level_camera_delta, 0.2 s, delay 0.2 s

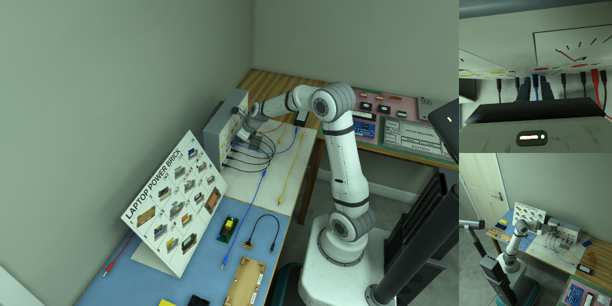R 15 885 1018, -46 87 18, 38 1 92, 20. Base. Camera 965, -1 68 73, 100 1 0

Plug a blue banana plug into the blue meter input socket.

R518477500500505501500 B500500500
